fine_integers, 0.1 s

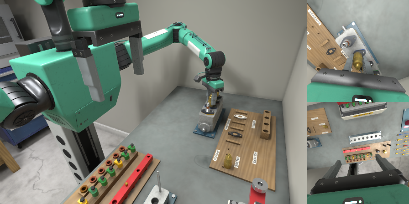R 465 -187 474, 0 0 -100, 0 -100 0, 110. L 520 363 141, 0 0 -100, -72 70 0, 29. Base. Camera 674 -411 592, -47 73 -50, 87 49 -9
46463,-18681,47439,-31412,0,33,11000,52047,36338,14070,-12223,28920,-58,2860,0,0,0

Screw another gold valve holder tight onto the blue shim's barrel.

46464,-18647,47442,-31408,0,18,11000,52056,36377,14062,-9856,29825,-66,1883,17,-17,-1
